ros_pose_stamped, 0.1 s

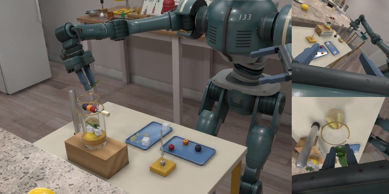R 562 -337 176, -5 37 -93, -99 -16 -1, 26. L 338 209 279, 53 -82 -20, -74 -57 37, 110. Base. Camera 1349 583 695, -69 -57 -44, -62 78 -6
right_pose: {position: {x: 0.5623, y: -0.3375, z: 0.1763}, orientation: {x: -0.748, y: 0.636, z: 0.143, w: 0.127}}
right_gripper: {position: 0.0258}
left_pose: {position: {x: 0.3377, y: 0.2089, z: 0.2785}, orientation: {x: 0.739, y: -0.233, z: 0.487, w: 0.404}}
left_gripper: {position: 0.1100}
base: {forward: 0.0000, left: 0.0000, turn_left: 0.000}

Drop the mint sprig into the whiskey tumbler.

right_pose: {position: {x: 0.5707, y: -0.3468, z: 0.1691}, orientation: {x: -0.742, y: 0.637, z: 0.158, w: 0.138}}
right_gripper: {position: 0.0244}
left_pose: {position: {x: 0.3376, y: 0.2090, z: 0.2785}, orientation: {x: 0.739, y: -0.233, z: 0.487, w: 0.404}}
